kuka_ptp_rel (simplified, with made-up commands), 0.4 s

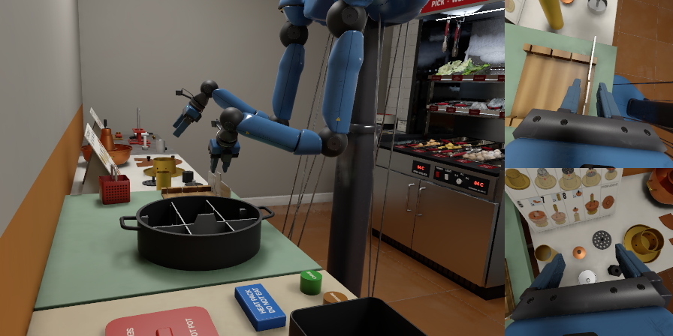R joints 20 1 121 0 -84 160, 523 -377 1006, 58 -21 -79, -6 -98 21, 94. L joints -16 -4 110 33 -91 118, 406 -6 917, 6 -58 -81, -99 -10 1, 32. Torso joints 745. Base. Camera 656 1339 1210, -26 -94 -21, -97 26 4

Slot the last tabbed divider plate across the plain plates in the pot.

L: PTP_REL {A1 -0.07, A2 -0.55, A3 -5.54, A4 0.07, A5 5.17, A6 -3.23}
